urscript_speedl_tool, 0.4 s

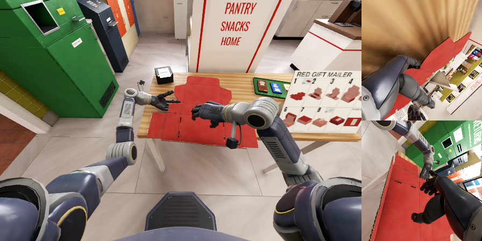R 98 420 320, -5 94 34, -88 -20 42, 66, tips 15 6 124, 21 87 125, 3 87 125, -13 88 122, -27 88 109. L -29 455 513, 95 -31 -6, -31 -91 -28, 96, tips 15 12 123, 21 -105 124, 4 -106 125, -13 -107 122, -28 -104 102. Base. Head 0 52. Camera 1344, 0 79 61, 100 0 0

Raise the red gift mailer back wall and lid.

speedl(in_tool([-0.012, 0.041, 0.013, 0.03, -0.33, -0.62]), a=5) # right
rq_move(54) # right
set_thumb([0.000, -0.007, 0.000]) # right
set_index([0.000, 0.013, 0.000]) # right
set_middle([0.001, 0.007, 0.000]) # right
set_ring([0.000, 0.008, 0.000]) # right
set_little([-0.001, 0.008, -0.004]) # right
speedl(in_tool([0.000, 0.000, 0.000, 0.00, 0.00, 0.00]), a=5) # left
rq_move(0) # left
set_thumb([0.000, 0.000, 0.000]) # left
set_index([0.001, -0.003, -0.001]) # left
set_middle([0.000, 0.000, 0.000]) # left
set_ring([0.000, 0.000, 0.000]) # left
set_little([0.000, 0.000, 0.000]) # left
set_base([0.000, 0.000, 0.000])
set_head([0.00, 0.00])
